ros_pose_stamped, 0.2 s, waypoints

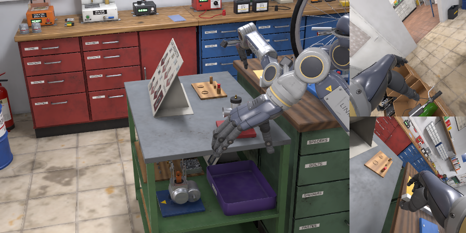R 217 -866 239, -21 -18 -96, -4 -98 20, 35, tips 15 13 124, 15 81 125, 6 44 74, -10 40 66, -21 39 60. L 554 199 410, 5 -8 -100, -98 19 -7, 96, tips 15 12 123, 21 -106 124, 4 -106 125, -13 -107 122, -28 -104 102. Base. Camera 828 1043 900, -13 -90 -42, -99 16 -4
right_pose: {position: {x: 0.2174, y: -0.8660, z: 0.2394}, orientation: {x: 0.989, y: -0.031, z: -0.105, w: 0.097}}
right_gripper: {position: 0.0346}
right_thumb: {thumb_x: 0.0154, thumb_y: 0.0126, thumb_z: 0.1243}
right_index: {index_x: 0.0150, index_y: 0.0807, index_z: 0.1254}
right_middle: {middle_x: 0.0063, middle_y: 0.0436, middle_z: 0.0742}
right_ring: {ring_x: -0.0100, ring_y: 0.0400, ring_z: 0.0662}
right_little: {little_x: -0.0212, little_y: 0.0391, little_z: 0.0597}
left_pose: {position: {x: 0.5540, y: 0.1990, z: 0.4103}, orientation: {x: 0.634, y: -0.772, z: 0.048, w: 0.006}}
left_gripper: {position: 0.0960}
left_thumb: {thumb_x: 0.0151, thumb_y: 0.0120, thumb_z: 0.1231}
left_index: {index_x: 0.0211, index_y: -0.1057, index_z: 0.1242}
left_middle: {middle_x: 0.0040, middle_y: -0.1062, middle_z: 0.1253}
left_ring: {ring_x: -0.0125, ring_y: -0.1069, ring_z: 0.1215}
left_little: {little_x: -0.0281, little_y: -0.1044, little_z: 0.1022}
base: {forward: 0.0000, left: 0.0000, turn_left: 0.000}

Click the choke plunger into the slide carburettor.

right_pose: {position: {x: 0.2180, y: -0.8655, z: 0.2393}, orientation: {x: 0.990, y: -0.034, z: -0.101, w: 0.094}}
right_gripper: {position: 0.0345}
right_thumb: {thumb_x: 0.0152, thumb_y: 0.0127, thumb_z: 0.1243}
right_index: {index_x: 0.0150, index_y: 0.0809, index_z: 0.1254}
right_middle: {middle_x: 0.0063, middle_y: 0.0436, middle_z: 0.0743}
right_ring: {ring_x: -0.0101, ring_y: 0.0401, ring_z: 0.0657}
right_little: {little_x: -0.0210, little_y: 0.0390, little_z: 0.0597}
left_pose: {position: {x: 0.5555, y: 0.1983, z: 0.4097}, orientation: {x: 0.634, y: -0.772, z: 0.048, w: 0.006}}
base: {forward: 0.0355, left: -0.0095, turn_left: -0.027}
